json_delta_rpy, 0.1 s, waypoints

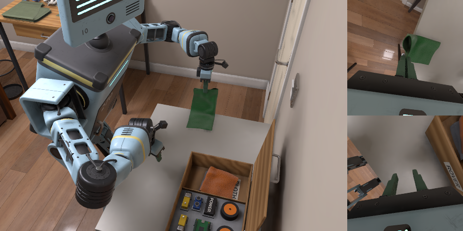R 320 -130 116, 8 25 -97, 94 -34 0, 40. L 425 327 116, 2 -11 -99, 11 -99 11, 3. Base. Camera 642 -878 1096, -22 69 -69, 96 29 -2

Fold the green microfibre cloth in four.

{"right": {"position": {"x": -0.1, "y": 0.0, "z": 0.0}, "rotation": {"roll": 0.2, "pitch": -0.4, "yaw": 0.3}}, "left": {"position": {"x": 0.8, "y": -9.0, "z": 1.9}, "rotation": {"roll": 4.6, "pitch": 0.6, "yaw": 0.0}, "grip": 0.00}, "base": {"forward": 0.0, "left": 0.4, "turn_left": 0.0}}
